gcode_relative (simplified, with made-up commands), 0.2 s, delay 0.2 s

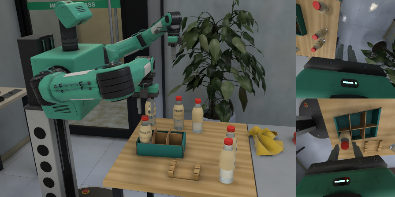R 411 -59 982, -1 -1 -100, 100 6 -1, 44. L 464 384 1121, 0 0 -100, -2 100 0, 15. Base. Camera 724 -1222 1493, -23 91 -35, 97 24 -4

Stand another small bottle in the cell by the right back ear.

T1 G91 G1 X37.0 Y42.9 Z-0.9 A-0.5 B-0.3 C0.0 S47.1
T2 G91 G1 X0.4 Y0.5 Z-0.3
